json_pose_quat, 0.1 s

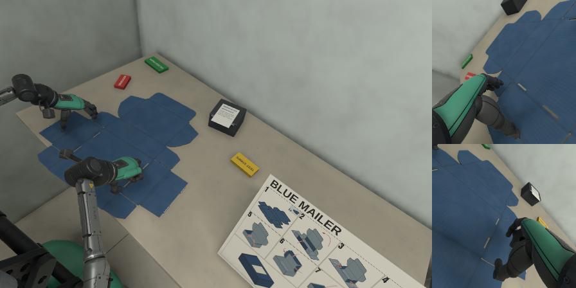R 398 -131 52, 3 -6 -100, 100 0 3, 34, tips 16 12 114, 16 78 109, 6 43 74, -10 40 66, -22 39 60. L 477 181 48, -1 6 -100, -96 29 3, 96, tips 15 12 123, 21 -106 124, 4 -106 125, -13 -107 122, -28 -104 102. Base. Camera 136 -512 775, 59 25 -76, 52 -84 13
{"right": {"position": [0.398, -0.131, 0.052], "rotation": [0.031, 0.707, 0.707, -0.010], "gripper": 0.034, "thumb": [0.016, 0.012, 0.114], "index": [0.016, 0.078, 0.109], "middle": [0.006, 0.043, 0.074], "ring": [-0.010, 0.040, 0.066], "little": [-0.022, 0.039, 0.060]}, "left": {"position": [0.477, 0.181, 0.048], "rotation": [0.016, -0.594, 0.804, 0.029], "gripper": 0.096, "thumb": [0.015, 0.012, 0.123], "index": [0.021, -0.106, 0.124], "middle": [0.004, -0.106, 0.125], "ring": [-0.013, -0.107, 0.122], "little": [-0.028, -0.104, 0.102]}, "base": [0.000, 0.000, 0.000]}

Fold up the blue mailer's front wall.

{"right": {"position": [0.355, -0.091, 0.055], "rotation": [0.029, 0.707, 0.706, 0.003], "gripper": 0.031, "thumb": [0.016, 0.015, 0.108], "index": [0.016, 0.077, 0.108], "middle": [0.006, 0.043, 0.075], "little": [-0.021, 0.039, 0.060]}, "left": {"position": [0.476, 0.159, 0.050], "rotation": [0.014, -0.526, 0.850, 0.022], "middle": [0.004, -0.105, 0.125]}}
